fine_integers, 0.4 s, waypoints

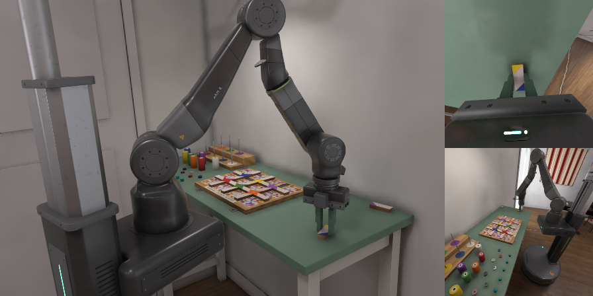R 366 -317 19, 0 0 -100, 9 -100 0, 21. Base. Camera -456 -707 478, 72 66 -24, 66 -75 -6
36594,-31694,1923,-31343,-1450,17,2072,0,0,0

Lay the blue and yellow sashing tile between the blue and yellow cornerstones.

40341,-24747,5876,-31015,3695,141,0,19,7,-3
